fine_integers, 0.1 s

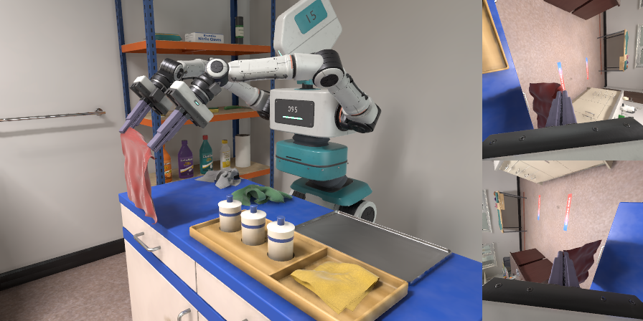R 754 -100 244, 71 15 -69, -69 0 -72, 2. L 756 108 231, 72 -7 -69, 69 -1 73, 2. Base. Camera 1114 934 404, -59 -77 -24, -79 61 -1
75431,-9999,24402,-17535,16501,-5938,175,75615,10784,23062,17549,16924,6832,171,0,0,0

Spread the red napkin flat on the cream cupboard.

75436,-10027,24422,-17527,16500,-5964,30,75593,10845,23080,17546,16932,6848,486,7,1,-1
